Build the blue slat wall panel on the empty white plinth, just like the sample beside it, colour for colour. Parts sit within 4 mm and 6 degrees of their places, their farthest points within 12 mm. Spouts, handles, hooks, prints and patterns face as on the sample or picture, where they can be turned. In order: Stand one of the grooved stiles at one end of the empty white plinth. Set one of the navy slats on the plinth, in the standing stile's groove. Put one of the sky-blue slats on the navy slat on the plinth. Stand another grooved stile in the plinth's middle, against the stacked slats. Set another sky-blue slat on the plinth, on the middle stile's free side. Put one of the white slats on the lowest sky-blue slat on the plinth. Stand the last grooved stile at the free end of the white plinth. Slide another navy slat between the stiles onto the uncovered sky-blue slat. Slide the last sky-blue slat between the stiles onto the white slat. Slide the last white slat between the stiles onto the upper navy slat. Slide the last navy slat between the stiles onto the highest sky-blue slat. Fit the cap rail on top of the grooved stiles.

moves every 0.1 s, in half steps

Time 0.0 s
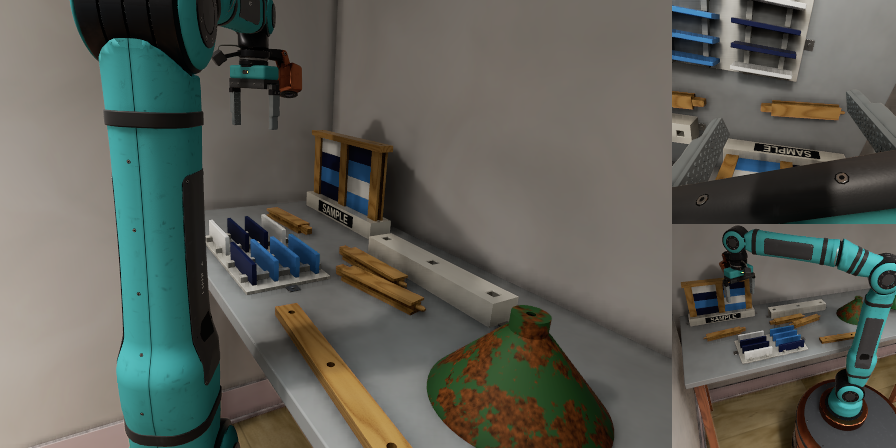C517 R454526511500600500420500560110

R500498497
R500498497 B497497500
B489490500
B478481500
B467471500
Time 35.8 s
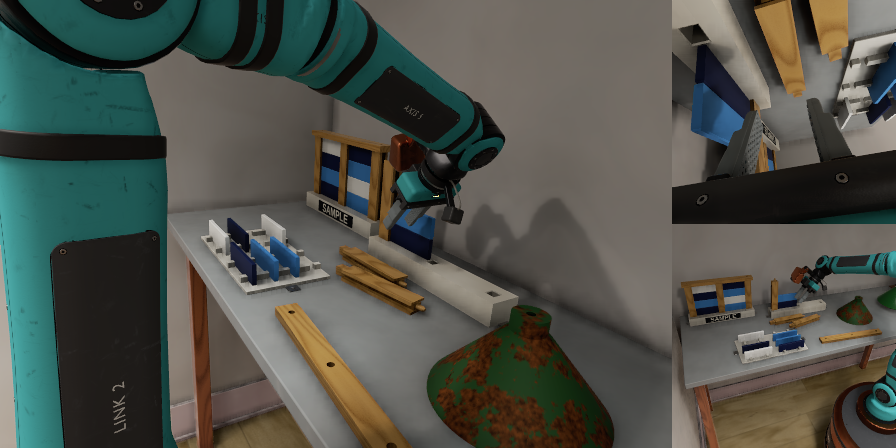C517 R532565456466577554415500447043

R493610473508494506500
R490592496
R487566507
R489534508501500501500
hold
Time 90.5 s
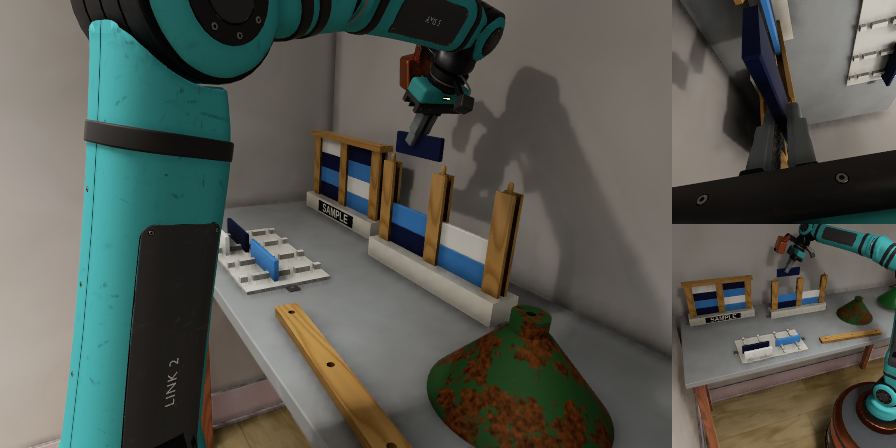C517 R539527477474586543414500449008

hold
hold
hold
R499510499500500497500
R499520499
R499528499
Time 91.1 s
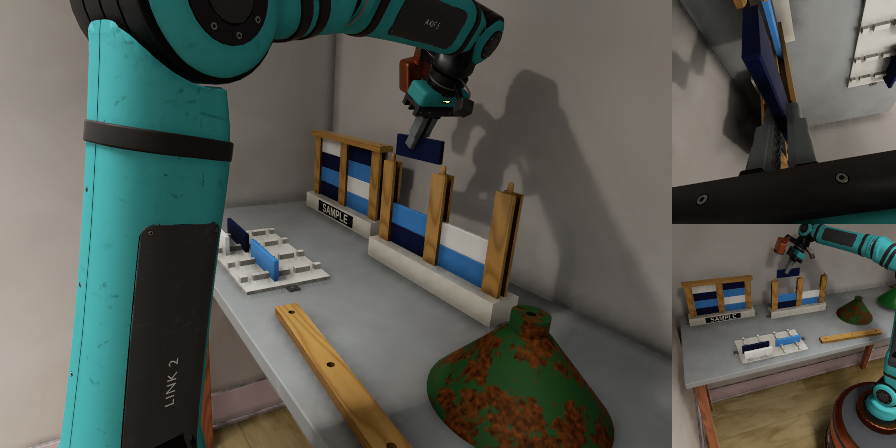C517 R539529477475587543414501449008

R499528499
R500526497
R500528497
R500542497
R499558499
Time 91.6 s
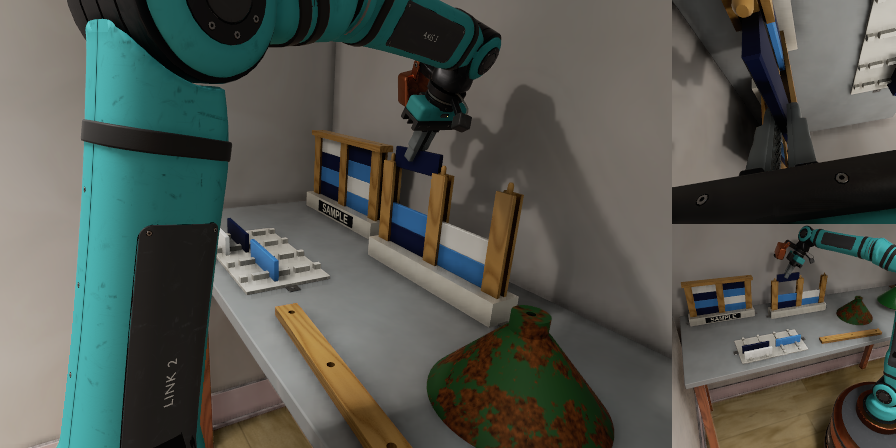C517 R540536477475587543414501449008

R499576499
R499586499500502500500
R499578499
R499562499
R499542499
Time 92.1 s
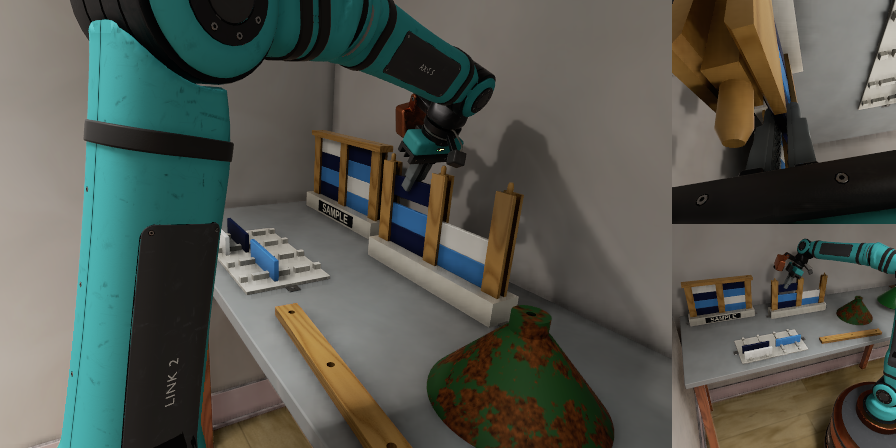C517 R539551477475587544414501450008

R500528497
R500516497
hold
hold
hold
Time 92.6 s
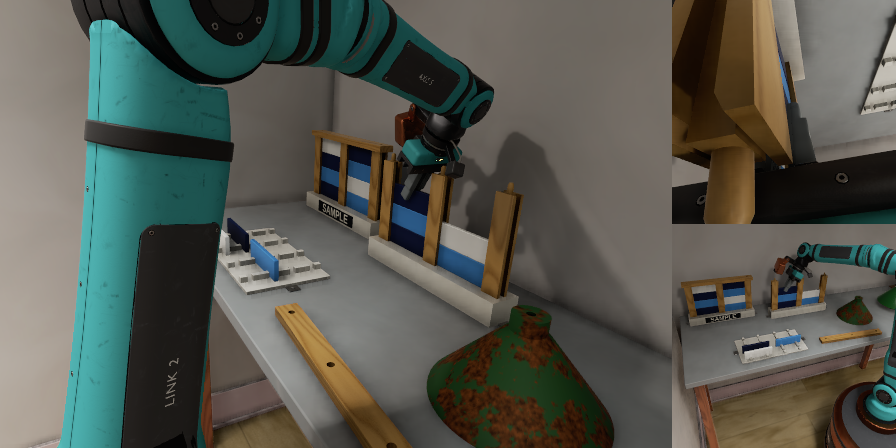C517 R539555477475586544414501450008

R499502499499500499516
hold
R499502499
hold
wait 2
R499480499
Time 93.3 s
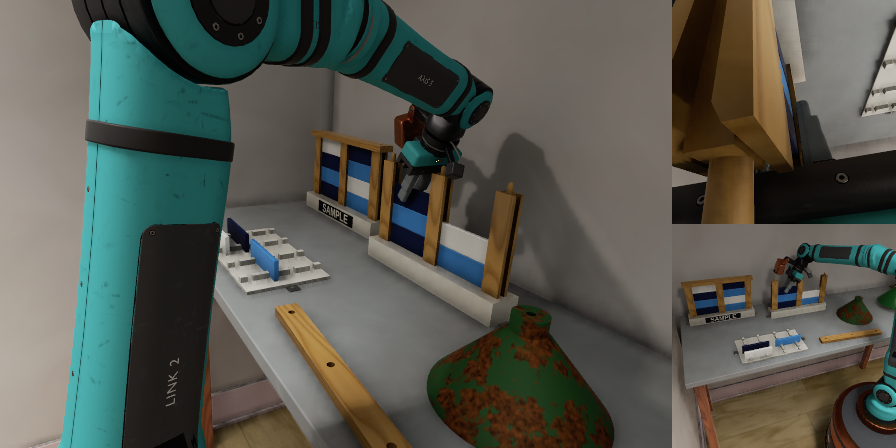C517 R539555477476587543414501450024

R499462499
R493446496
R482446493
R452464486
R422486476501500501503
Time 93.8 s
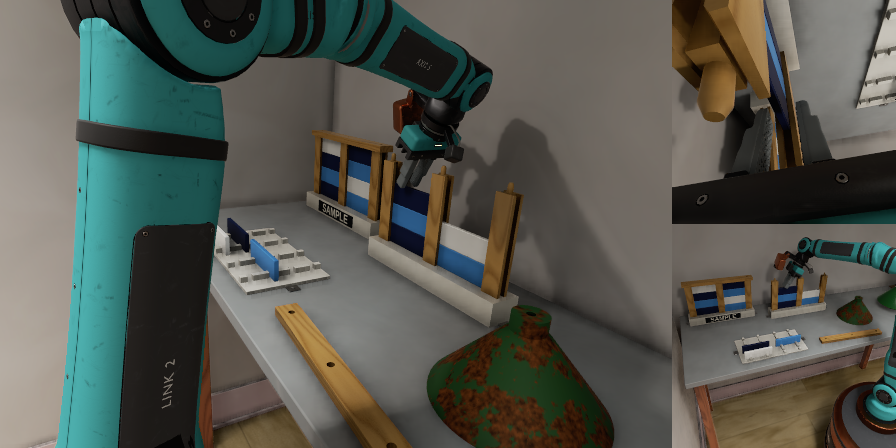C517 R537547476476587543413501450024

R394508468
R380522462
R371534459
R371540456
R373544458
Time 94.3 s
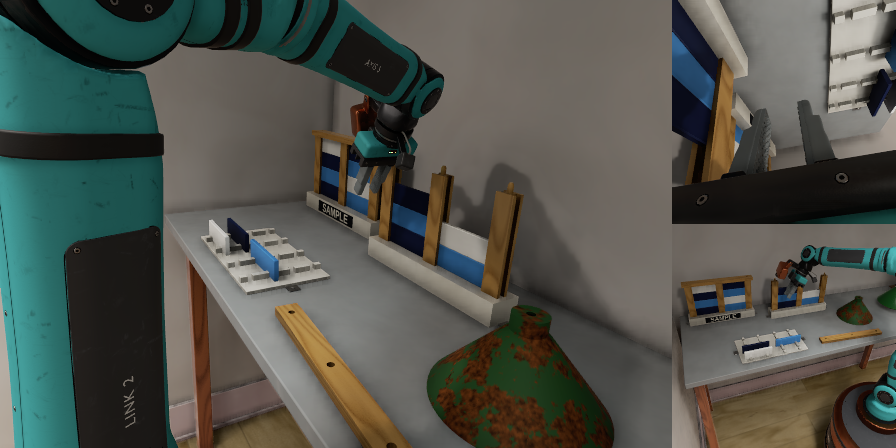C517 R514552469476586544413501450027

R373546458
R374550459
R374550459
R376554461
R377556465
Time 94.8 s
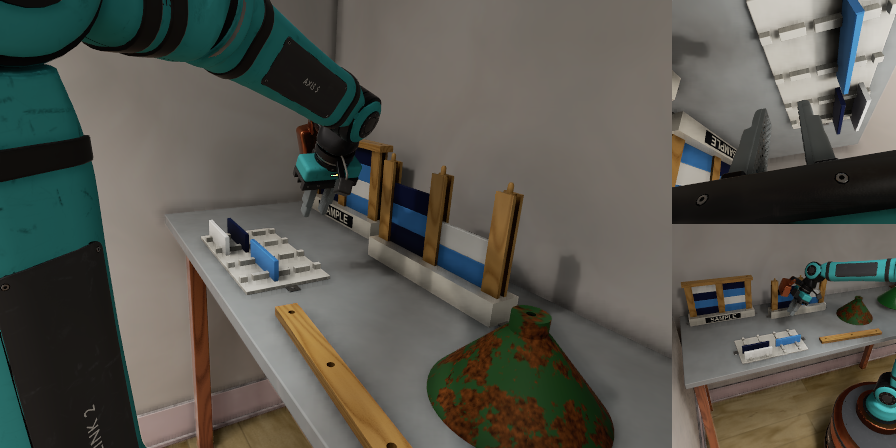C517 R489562462476586544413501450027

R381560472
R391562479
R418558492
R445548501
R472530506
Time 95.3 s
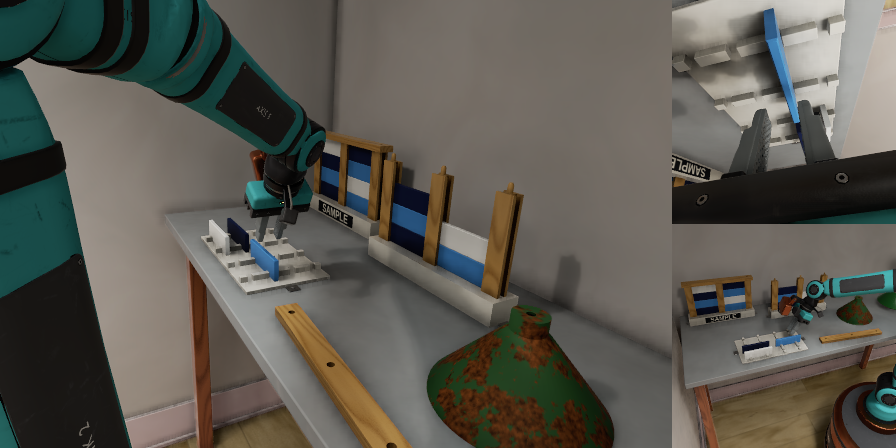C517 R469574458476587544413501450027

hold
hold
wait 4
R501496499
hold
hold
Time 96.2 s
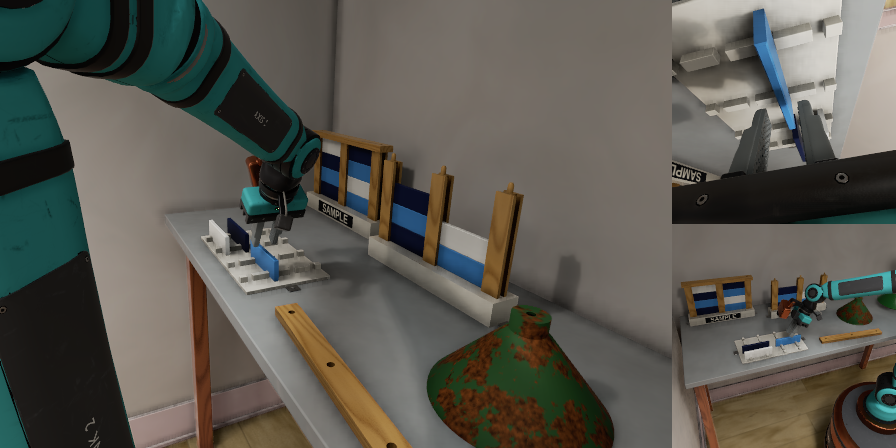C517 R468576459475586544413501450027

R499508504499500501500
R493520510
R490534516
R489540520
R490536516
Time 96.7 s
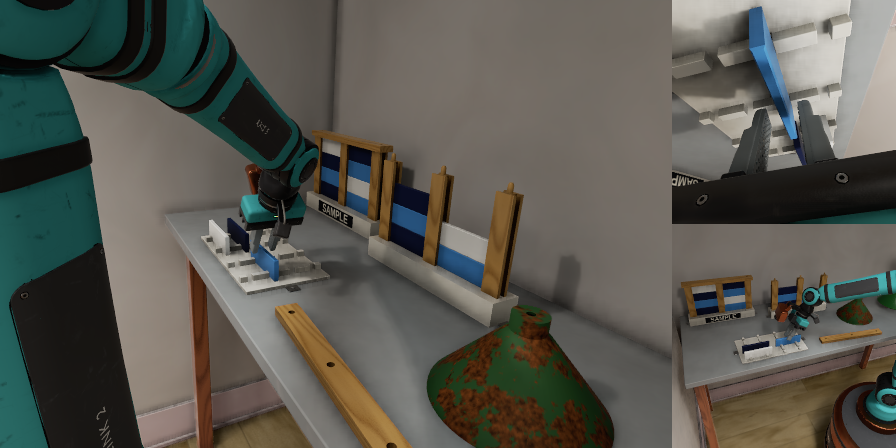C517 R466582462475587543413500450027

R493528513
R494516506
hold
hold
R499498499500498500473
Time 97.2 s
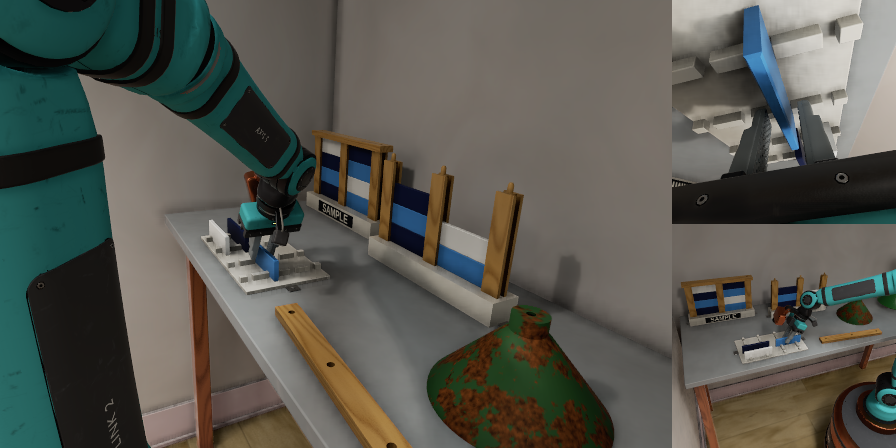C517 R465585463475587543413500450027

hold
hold
hold
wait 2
R500478497
R503456497
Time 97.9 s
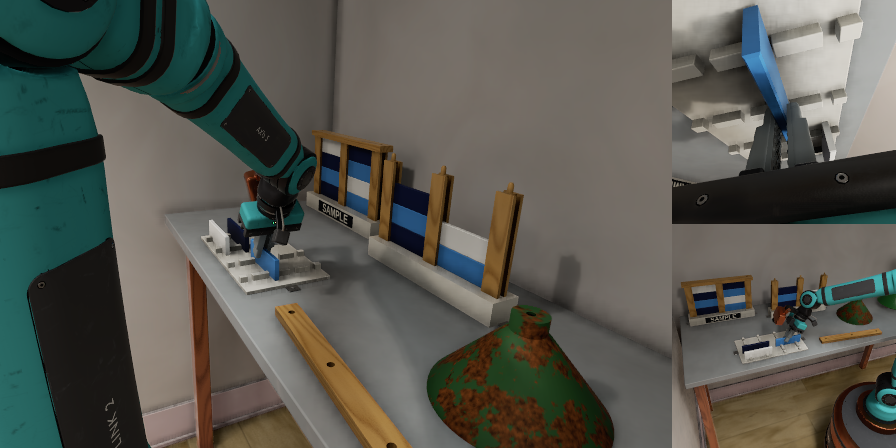C517 R465584463474587543414500449008

R517426494
R538408490
R566400484
R590402477
R607408474
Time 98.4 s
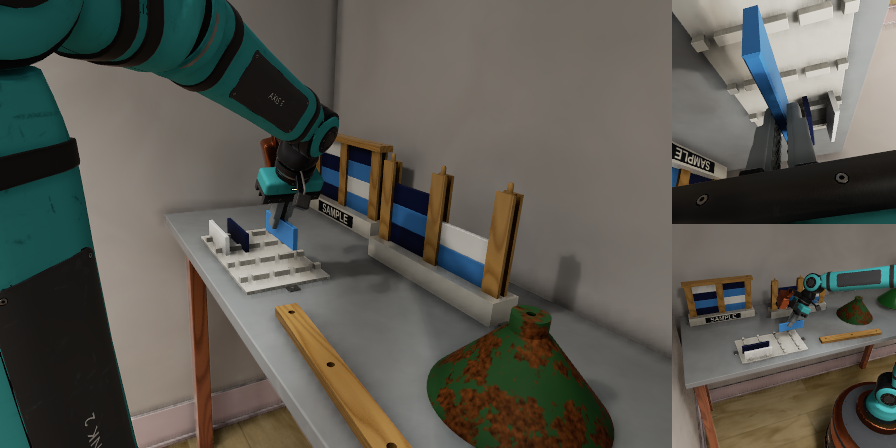C517 R476566461474586543414500449008

R616414472
R622418472
R623422470
R624424472
R626428473500502497500
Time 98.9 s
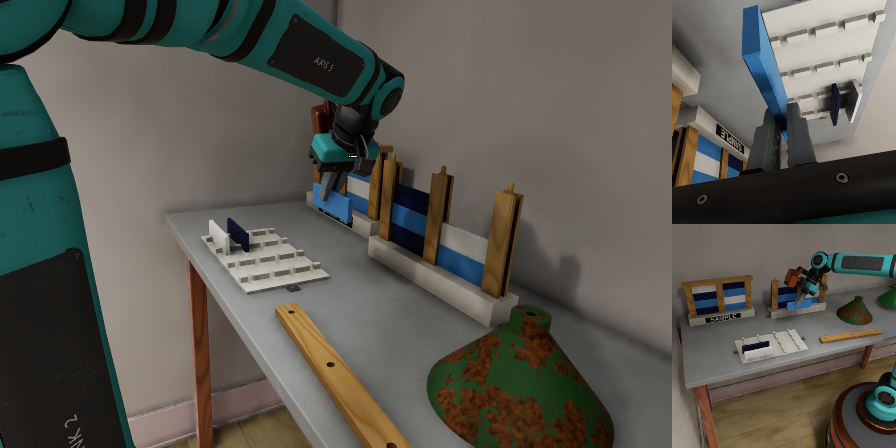C517 R500550455474586543414500449008

R626428473
R626430473
R629430473
R629432473
R630434474
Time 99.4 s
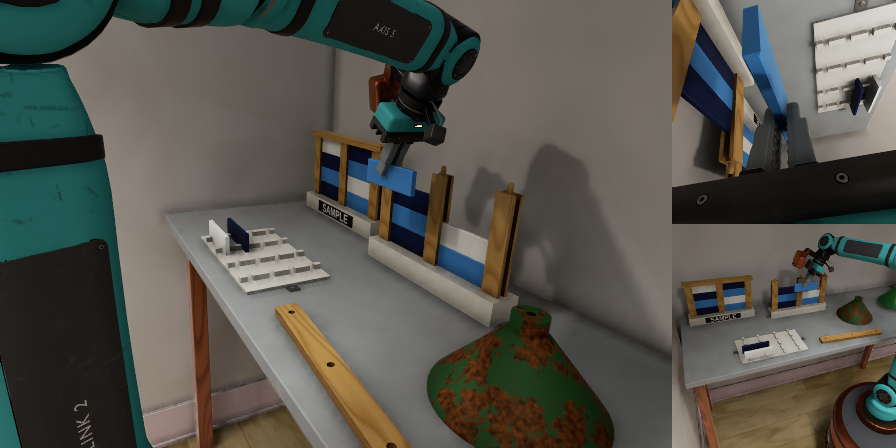C517 R526536450475587544414500450008

R630436474
R631438473
R630444474
R620456476
R602472480
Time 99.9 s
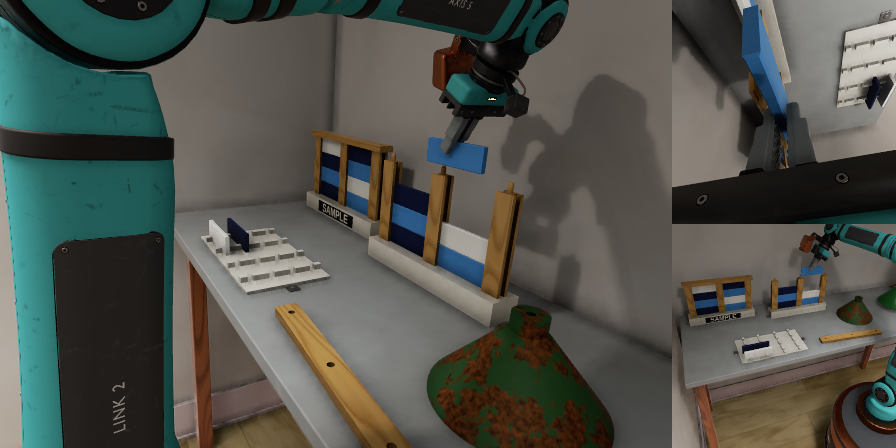C517 R552525445475587543414500450008

R571496486
R537516491
R513520496
R501512499
hold
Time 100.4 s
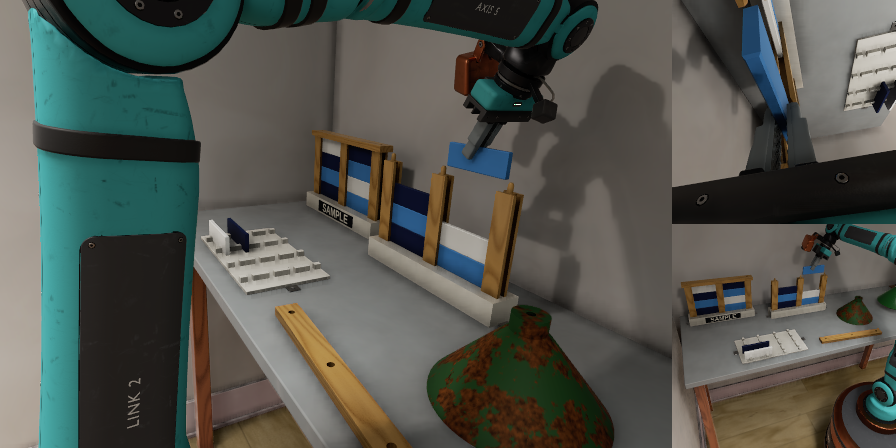C517 R559528444475587543414501450008

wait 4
R496498499
hold
hold
R496508499
R496518499
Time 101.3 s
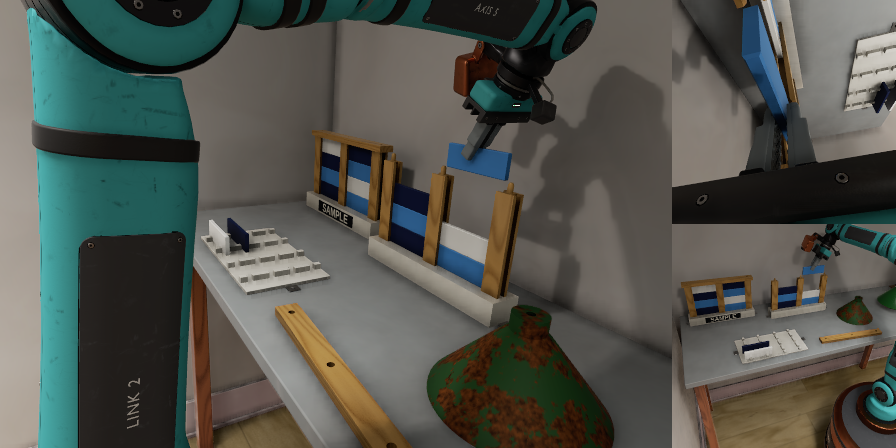C517 R558528444475587543414501450008

R496524499
R497526500
R497526500
R497530500
R499542499
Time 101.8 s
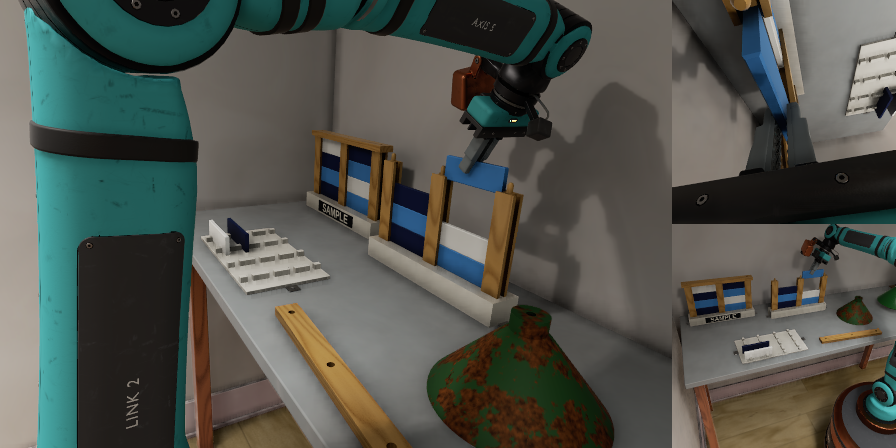C517 R558534444475587543413501450008

R499558499
R499578499
R497586500
R497578500
R499562499
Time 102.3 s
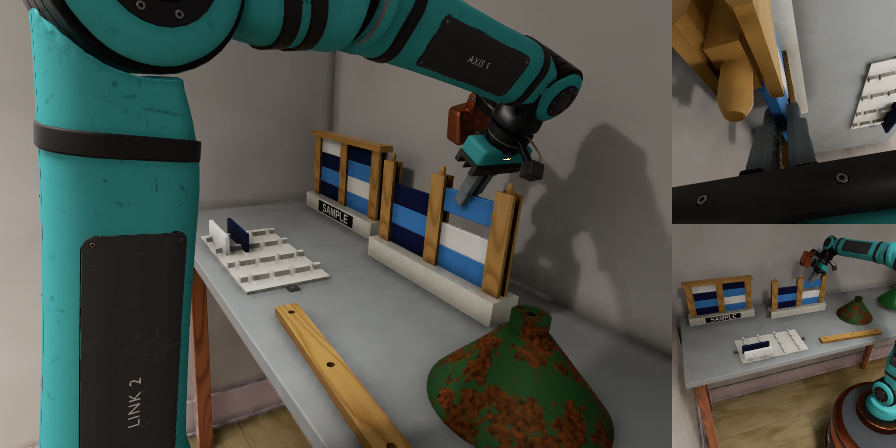C517 R558550444475587543414500450008

R497542497
R499528499
R499516499
hold
hold
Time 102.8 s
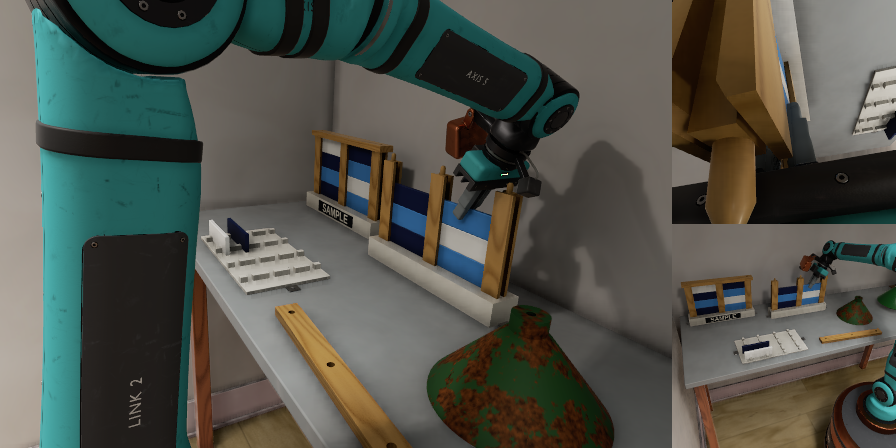C517 R558554444475587544414501450008

R497502500499500501516
hold
hold
hold
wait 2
R499478499
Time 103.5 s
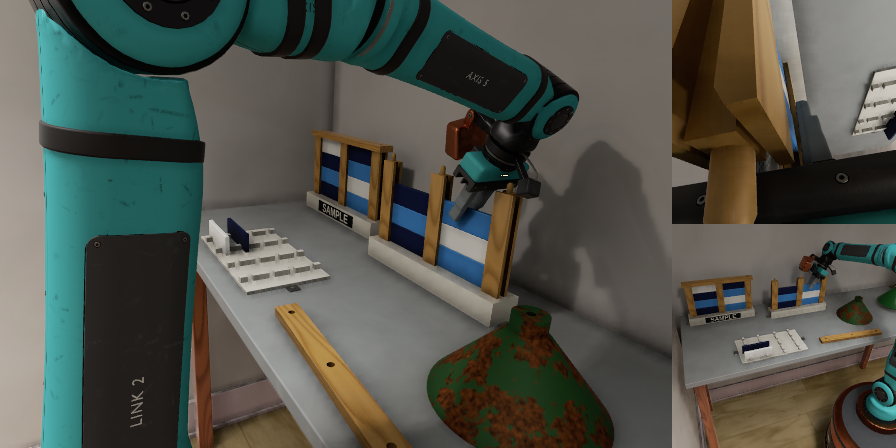C517 R558555444475587543414500450024

R497454497
R489422497
R473404496
R441406497
R408424499501500499503
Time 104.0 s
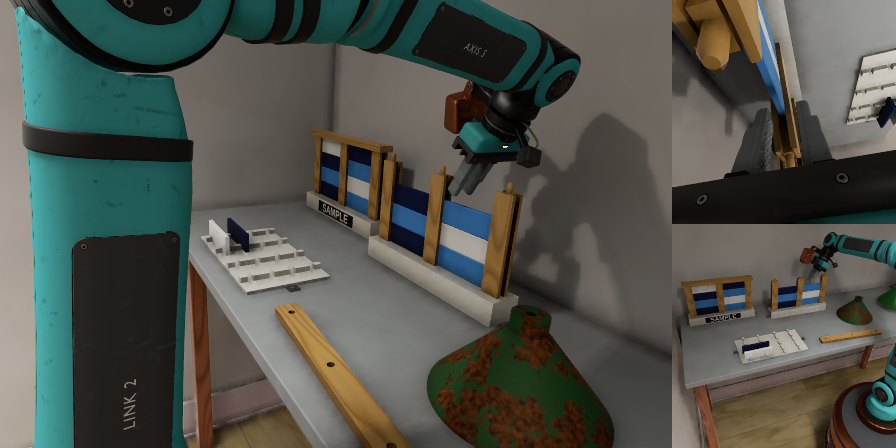C517 R555542444475587543413500450024

R378454506
R361480514503500500500
R356502523503500503500
R356516528504500504500
R357524533507498504500
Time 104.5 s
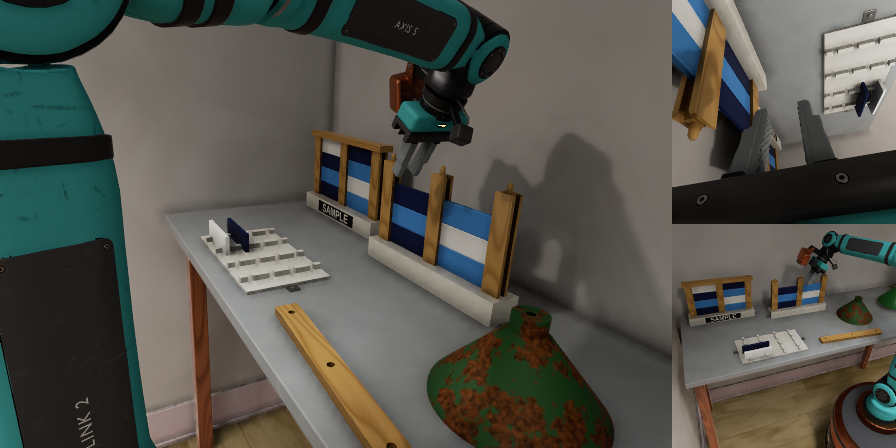C517 R529537447475586544413500450027

R359530537507498504500
R360534538507500504500
R361536543507500504500
R363540544
R364540545507500504500
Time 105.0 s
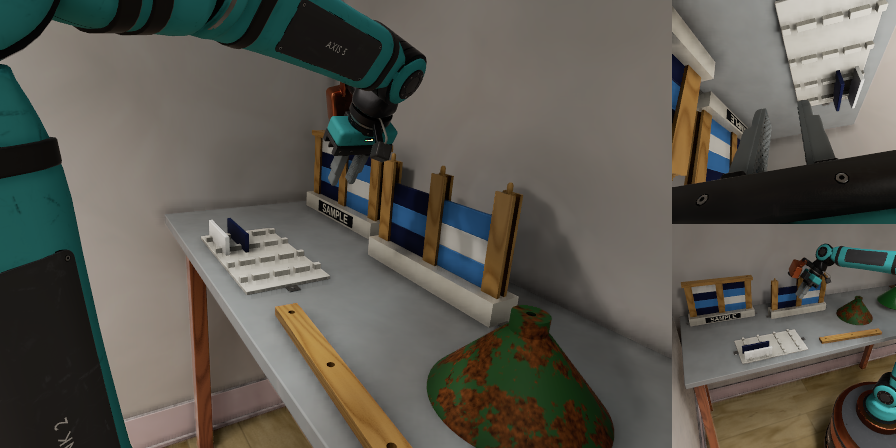C517 R501544455473584548414501450027

R366544547
R367544548
R369548550
R370548551
R371552552
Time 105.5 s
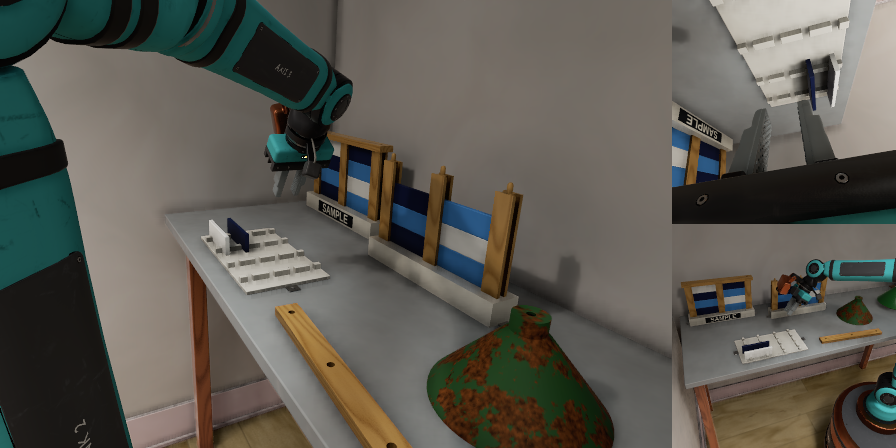C517 R475553465472582549413501450027

R373554554
R374560555
R378564557
R388570558
R401574560
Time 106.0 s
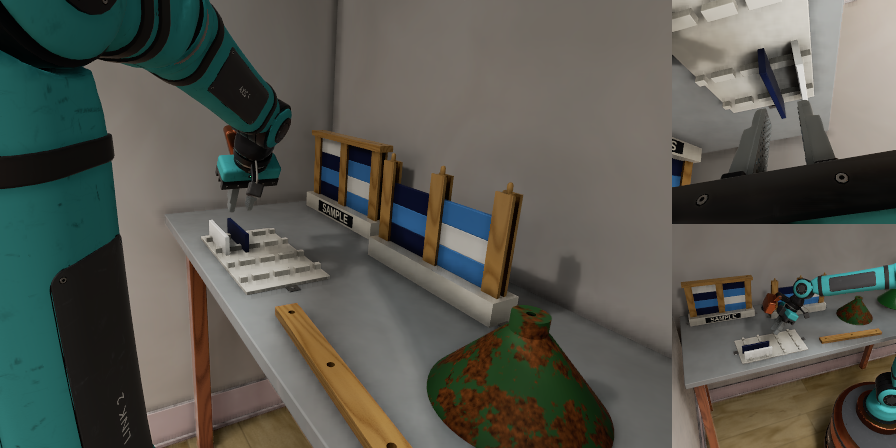C517 R450566476472582549413501450027

R427568551
R452558540
R476536524
hold
hold
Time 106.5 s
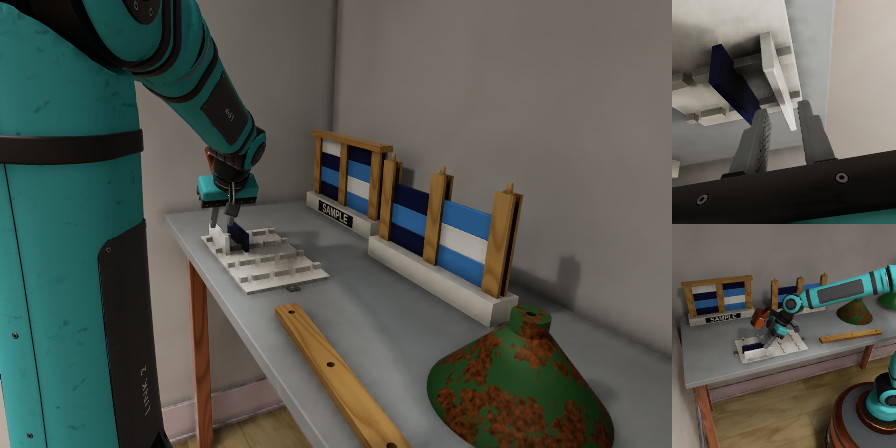C517 R440576484472582549414500450027

R501498499501500501500
hold
R500498497
hold
R499504501
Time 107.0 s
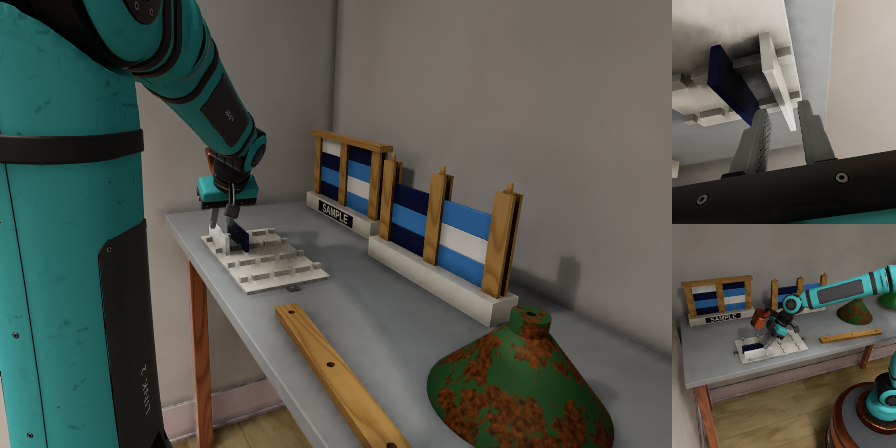C517 R440577484471582550414500450027

R496514507
R493526516
R489536520501498499500
R489536520
R489532517
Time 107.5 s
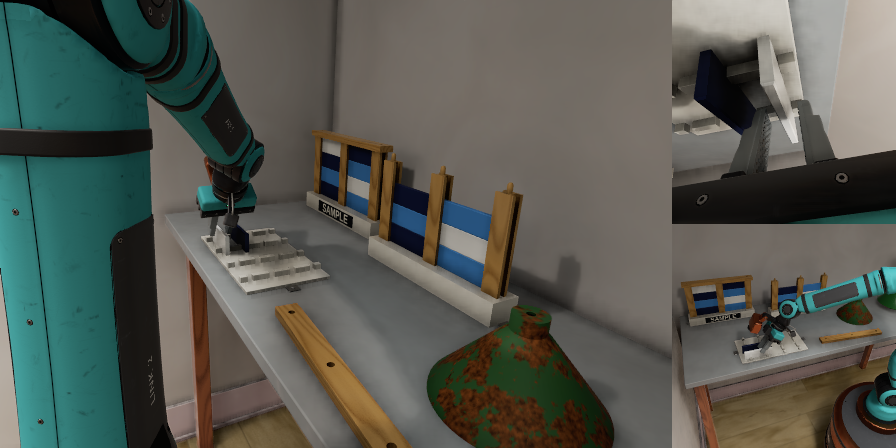C517 R438583488471582550414501449027

R492520511501500501500
R494510506
hold
hold
R501498499500500500473
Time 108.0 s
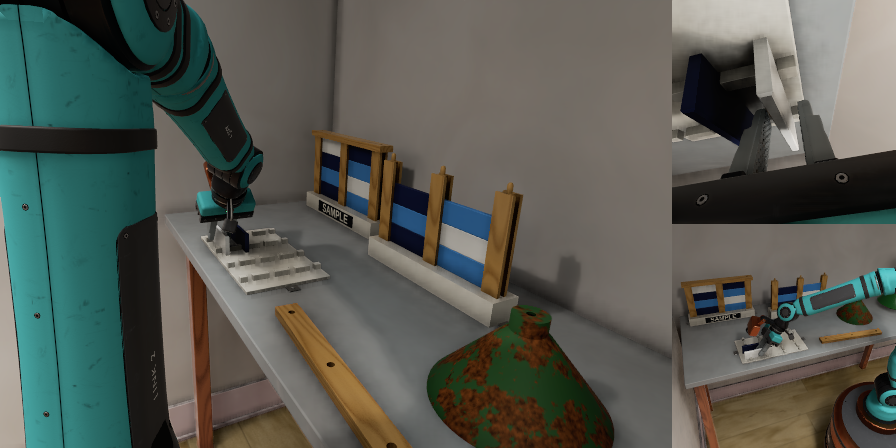C517 R437585489471581550414500449027

hold
hold
R500496497
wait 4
R503496497
hold
hold
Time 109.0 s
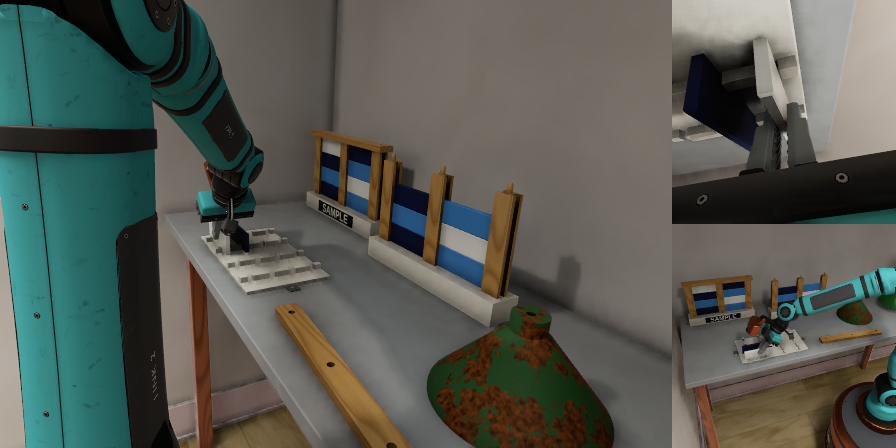C517 R438585489471582550414500449008

hold
R501478496
R504456496
R517426494
R537408491
R565402486
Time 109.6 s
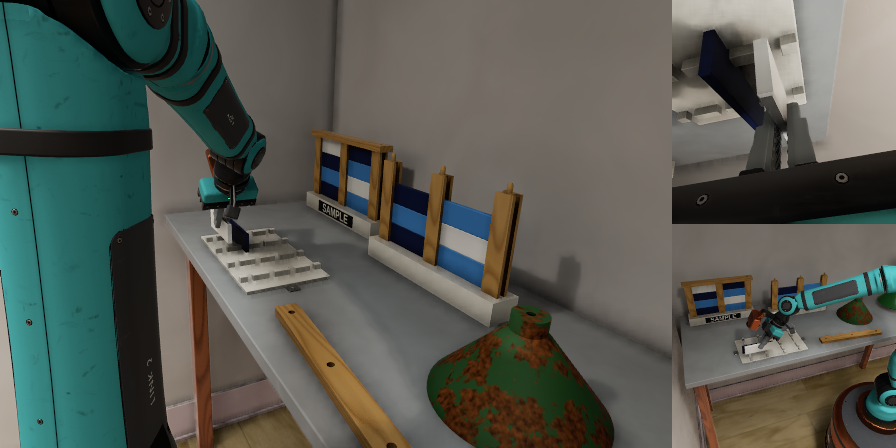C517 R440576489471582550414500449008

R589404482
R607412477
R617418479
R622424477
R623426479
